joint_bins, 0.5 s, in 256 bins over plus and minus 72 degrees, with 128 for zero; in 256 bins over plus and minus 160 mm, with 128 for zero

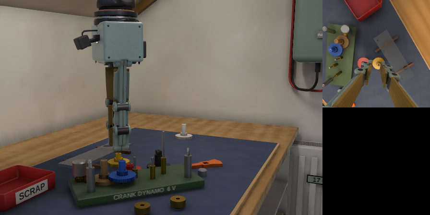R joints 12 60 69 0 51 119, 990 -206 72, 0 0 -100, 75 -66 0, 27. Torso joints 153. Camera 570 426 259, 44 -88 -16, -89 -45 0

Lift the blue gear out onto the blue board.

121 116 150 128 117 135 39 128
